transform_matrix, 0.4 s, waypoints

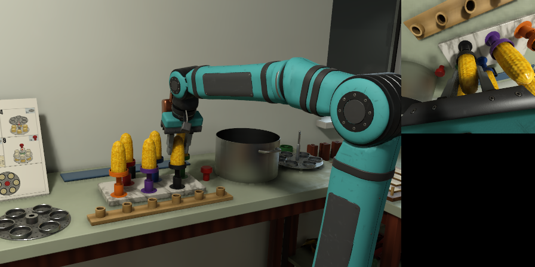R 614 44 138, 34 -5 -94, 16 99 0, 41. Camera -492 639 505, 83 -50 -24, -51 -86 3
matrix: -0.927 0.160 0.338 0.614 0.150 0.987 -0.054 0.044 -0.343 0.001 -0.939 0.138; gripper: 0.041

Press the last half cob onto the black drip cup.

matrix: -0.925 0.162 0.344 0.613 0.152 0.987 -0.056 0.044 -0.349 0.000 -0.937 0.142; gripper: 0.030
